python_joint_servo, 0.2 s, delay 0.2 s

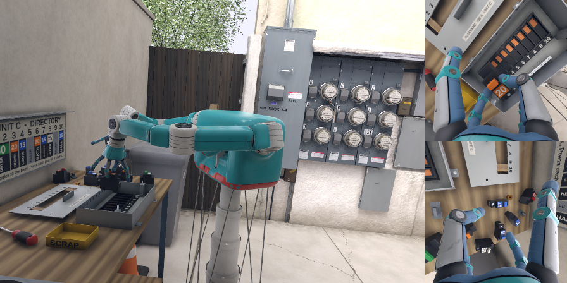R joints 40 66 -24 113 -122 94 -59, 500 -395 195, 43 -12 -89, 12 -97 19, 55, tips 0 -34 123, 90 0 114, 0 34 123, -92 0 112. L joints 89 10 -66 56 -98 80 -61, 535 -68 172, 12 -19 -98, -55 -83 9, 18, tips 0 15 122, 76 0 122, 0 -16 122, -76 0 122. Torso joints 501. Base. Camera 693 1050 521, -47 -87 -17, -88 46 9
right.servo_j([0.696, 1.156, -0.426, 1.964, -2.128, 1.646, -1.038])
right.gripper.move(0.055)
right.move_thumb(0.000, -0.034, 0.123)
right.move_index(0.090, 0.000, 0.114)
right.move_middle(0.000, 0.034, 0.123)
right.move_ring(-0.092, 0.000, 0.112)
left.servo_j([1.546, 0.173, -1.160, 0.976, -1.711, 1.405, -1.061])
left.gripper.move(0.018)
left.move_thumb(0.000, 0.015, 0.122)
left.move_index(0.076, 0.000, 0.122)
left.move_middle(0.000, -0.016, 0.122)
left.move_ring(-0.076, 0.000, 0.122)
torso.move(0.501)
base.move(0.000, 0.000, 0.000)

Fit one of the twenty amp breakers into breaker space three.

right.move_index(0.094, 0.000, 0.110)
right.move_ring(-0.095, 0.000, 0.109)
left.servo_j([1.530, 0.142, -1.169, 0.923, -1.719, 1.378, -1.048])
left.gripper.move(0.003)
left.move_thumb(0.000, -0.012, 0.103)
left.move_middle(0.000, 0.025, 0.081)
